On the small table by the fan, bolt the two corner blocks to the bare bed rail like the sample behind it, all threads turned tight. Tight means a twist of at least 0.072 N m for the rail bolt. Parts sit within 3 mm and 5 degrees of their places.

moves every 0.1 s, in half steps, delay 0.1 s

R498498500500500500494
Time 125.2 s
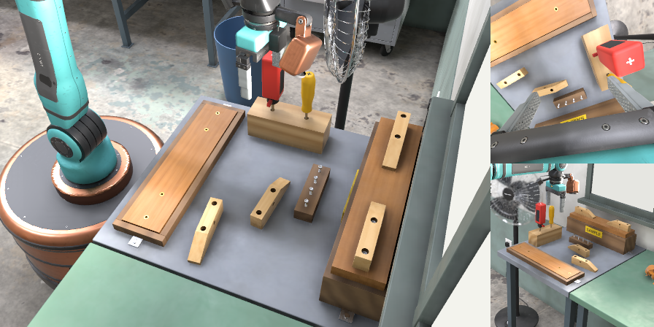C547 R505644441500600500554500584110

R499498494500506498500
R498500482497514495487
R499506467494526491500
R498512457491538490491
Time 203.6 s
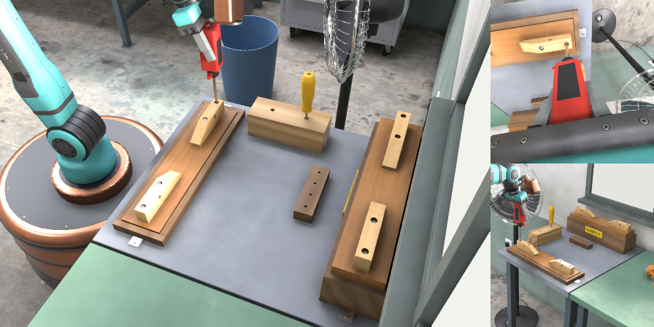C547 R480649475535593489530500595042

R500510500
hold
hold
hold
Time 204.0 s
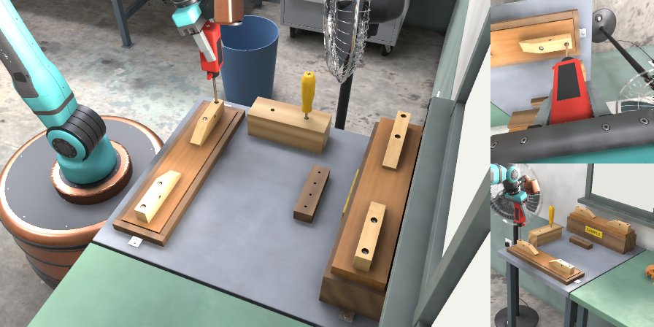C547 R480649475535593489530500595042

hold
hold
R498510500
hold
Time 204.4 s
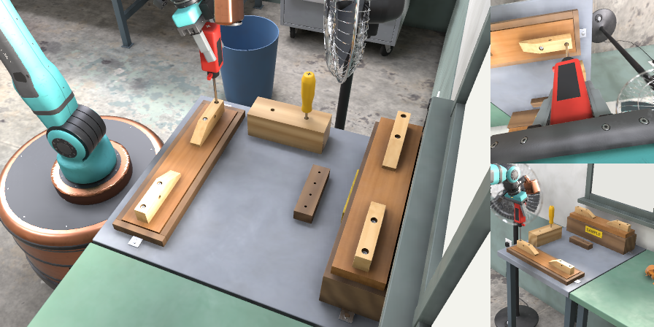C547 R480649475535593489530500595042

hold
hold
hold
hold
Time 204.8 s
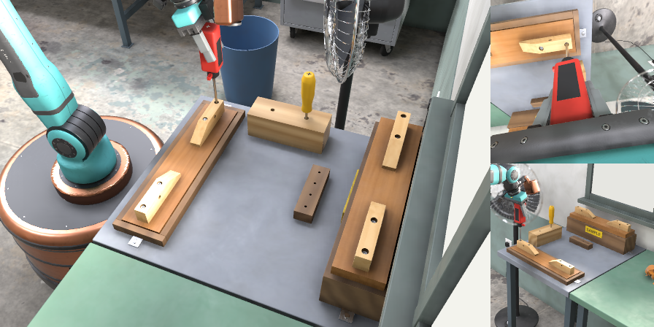C547 R480649475535593489530500596042

R500510500
hold
hold
hold
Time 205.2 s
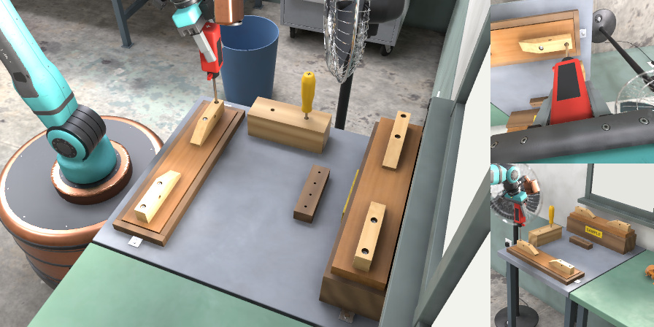C547 R480649475535593489528500596042

hold
hold
R500504500
R500500500500502500500
R500498500500494500500
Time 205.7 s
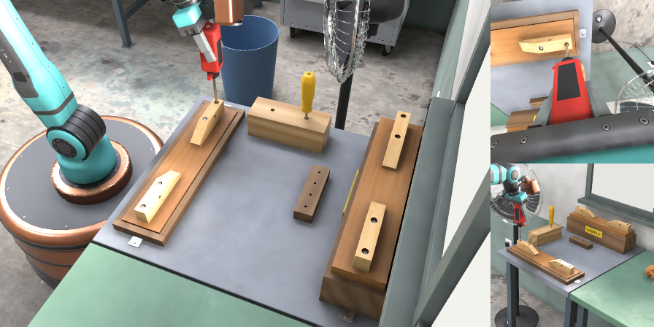C547 R480650475535593489529500596042

R500496500500488500500
R500486500500488500500
R498474498
R491462486500502500500
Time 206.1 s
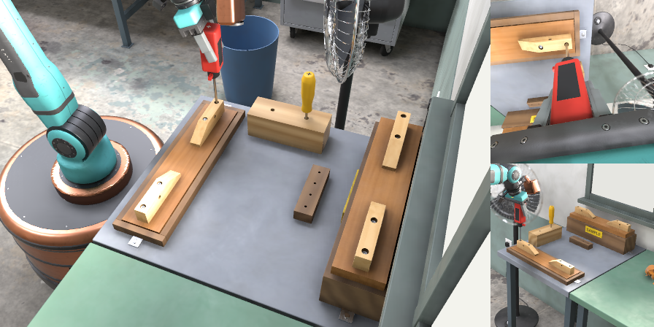C547 R480649475535593492524500597042

R483456469500512500500
R472464443500522500500
R466478424500530500500
R466490422500530500500
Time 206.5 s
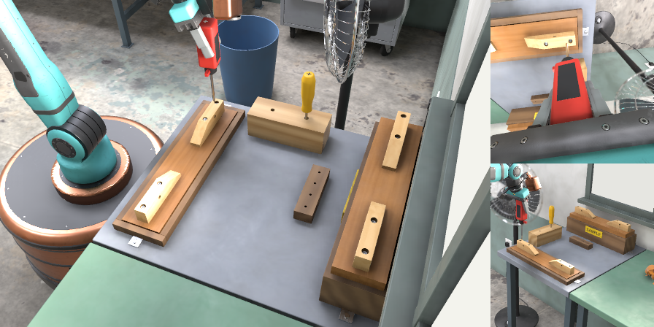C547 R479644471535593490528500596042

R471498435498526500500
R480498457498516500500
hold
hold
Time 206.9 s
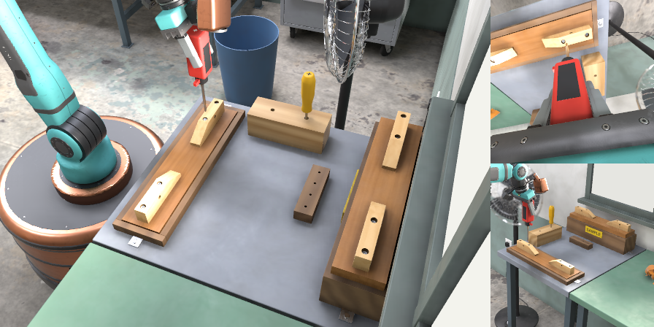C547 R474643460533593485541500591042

hold
hold
R498510502
R498522502
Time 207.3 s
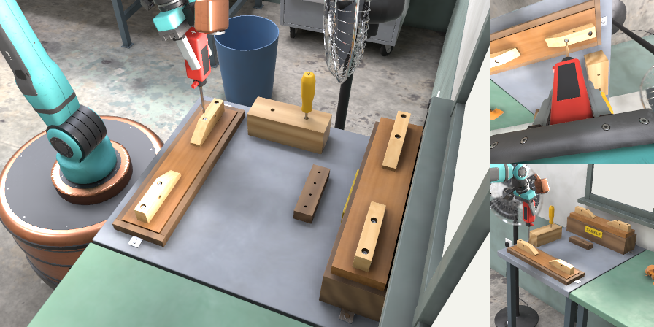C547 R474643459533593485542500591042

R497528503
R496524501
R496520501
R498518500
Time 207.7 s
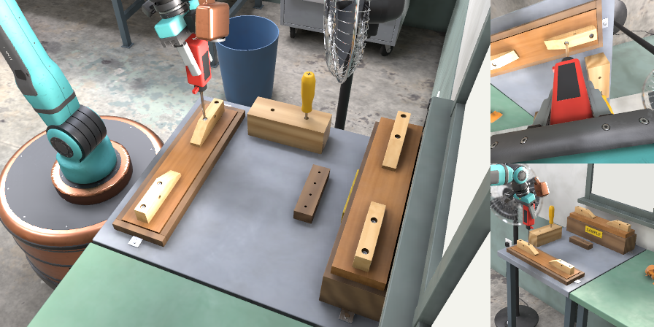C547 R474648459533593485542500591042

hold
R498512500
hold
hold
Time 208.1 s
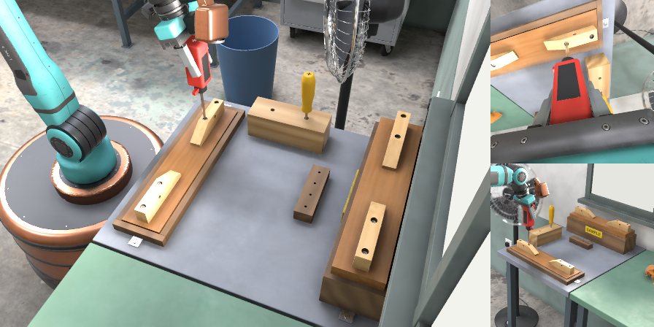C547 R473648459533593484542500591042

hold
R500512500
hold
hold
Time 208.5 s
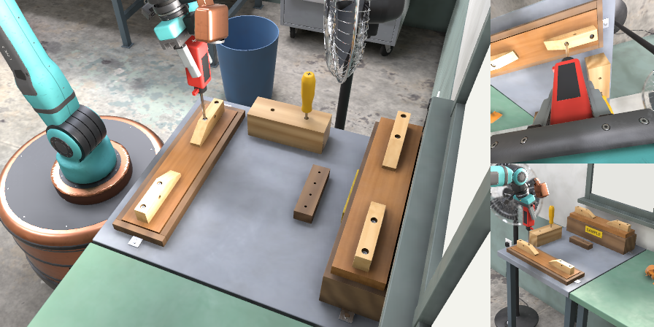C547 R473649459533593484542500591042

R500512500
hold
hold
hold
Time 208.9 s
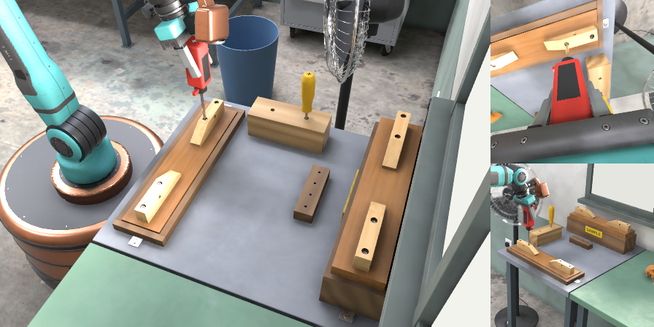C547 R473649459533593485542500591042

R498512500
hold
hold
R500512500
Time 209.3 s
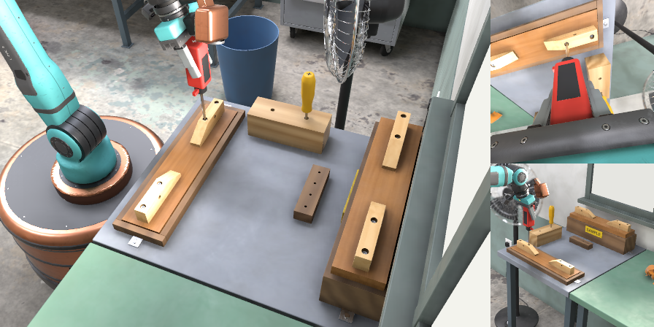C547 R473649459533593484542500591042

hold
hold
hold
hold
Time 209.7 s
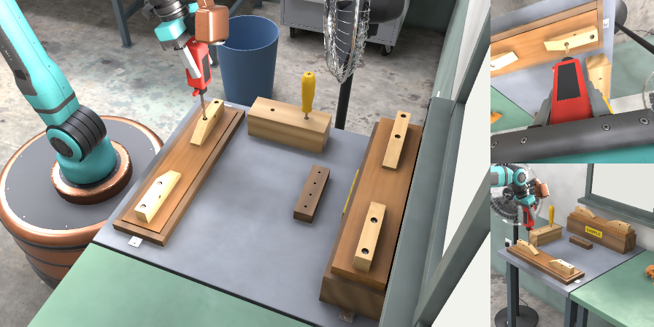C547 R473649459533593485542500591042

hold
R498512500
hold
hold
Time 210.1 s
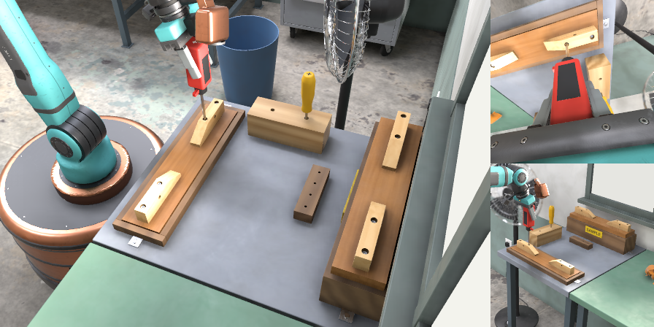C547 R473649459533593485542500591042

hold
hold
hold
hold
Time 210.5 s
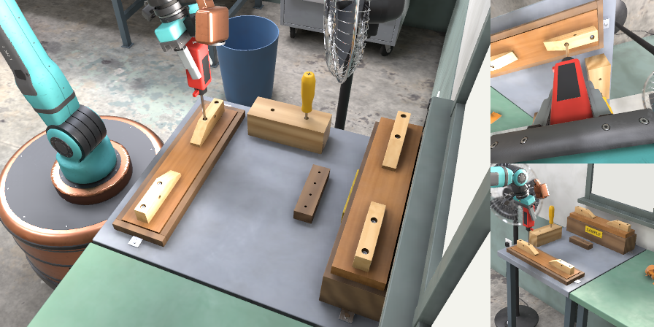C547 R473650459533593485542500591042

hold
hold
R498510500
hold
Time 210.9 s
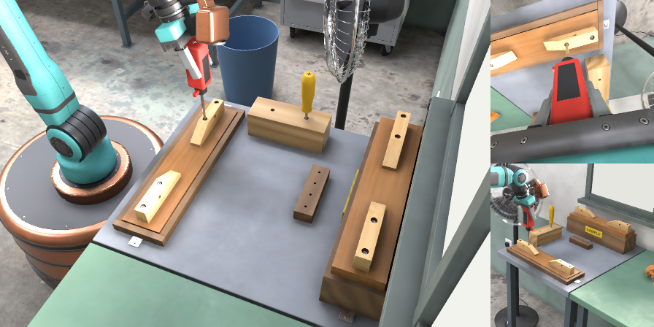C547 R474650460533593485540500591042

hold
R500504500
R500500500500502502500
R500500500500496502500
R500496500500490502500
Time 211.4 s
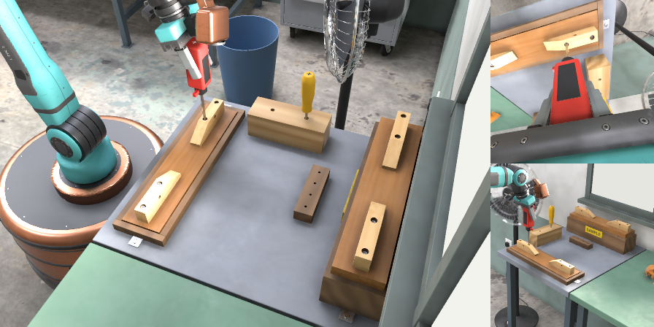C547 R474650459533593485541500591042

R500486502500488500500
R497472497500492500500
R488458476500502500500
R476454448500512500500
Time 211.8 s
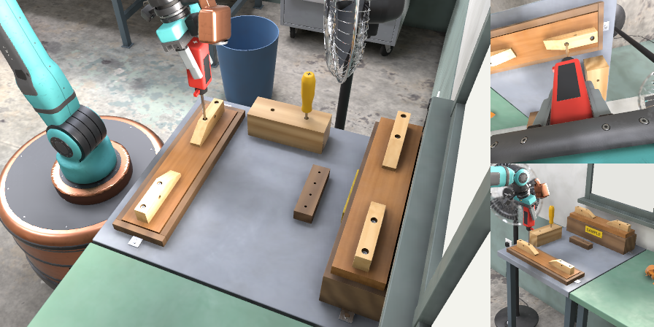C547 R474648459533593487537500593042

R462464414500522500500
R452476390500530500500
R445486375498534500500
R441490370498536500500
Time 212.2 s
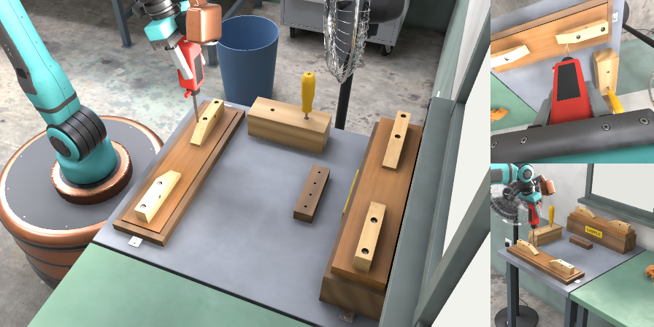C547 R469643446532593484547499588042

R439492368498538500500
R439494366498538500500
R439498368498538500500
R440502374498536500500
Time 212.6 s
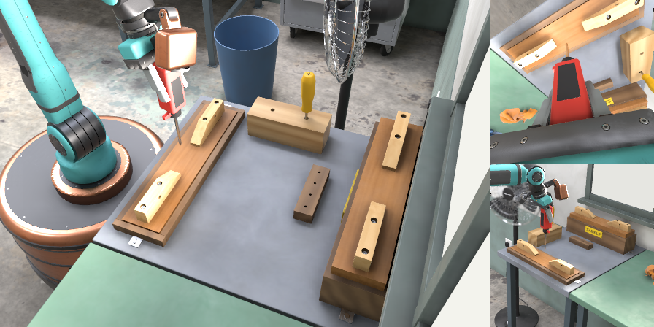C547 R460642426528593478563499578042

R449502393498530500500
R460504417498524500500
R474502449
hold
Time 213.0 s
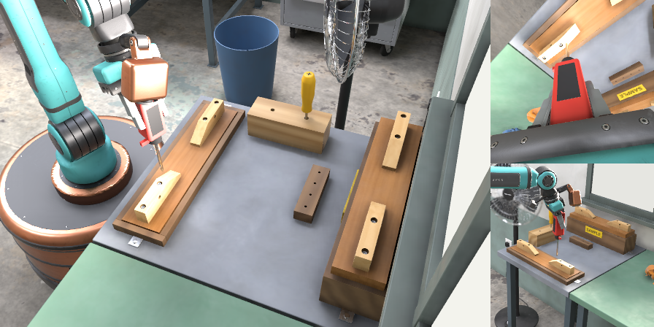C547 R452643409524593473574500567042

R494498493500504500500
hold
hold
hold
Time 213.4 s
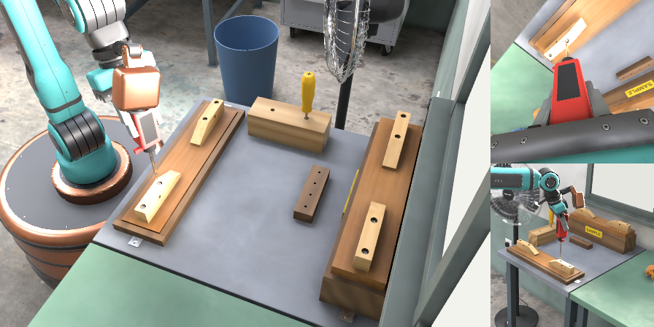C547 R451644407523593473576500565042

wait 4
R498496502
hold
hold
R498508502
R498520502
R498526502
R498524502
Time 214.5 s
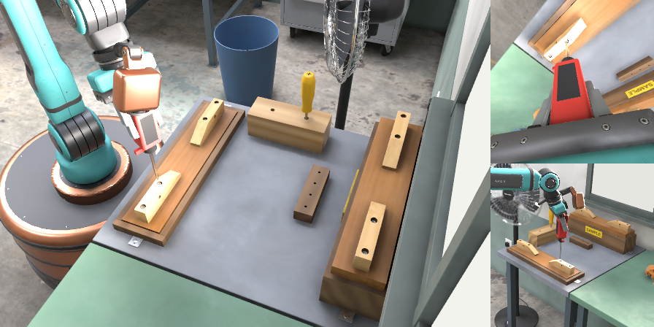C547 R451645408523593473576500565042

R498520502
R497516503
R498512502
hold
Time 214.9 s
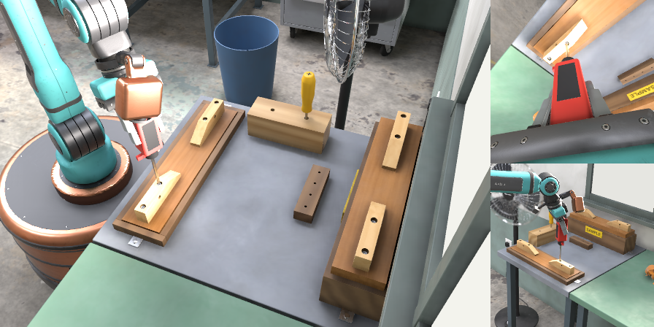C547 R451648408524593472576500565042

hold
hold
hold
R498512502
